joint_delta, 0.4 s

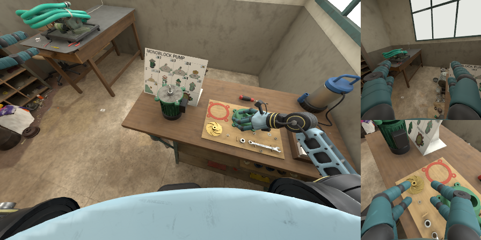R joints -34 47 26 126 -106 59 -121, 416 -317 181, 55 42 -72, 61 -79 0, 38, tips 19 -27 131, 19 27 131, -19 27 131, -19 -27 131. L joints -7 48 47 137 -128 59 -83, 477 425 528, 100 4 -7, 3 -99 -14, 112, tips 19 66 131, 19 -66 131, -19 -66 131, -19 66 131. Torso joints 768. Base. Camera 120 -5 674, 53 -4 -84, -8 -100 0

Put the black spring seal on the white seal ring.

R436431530362597469247501i500500500m500500500r500500500 L500500500500499500501500i500500500m500500500 B500500500
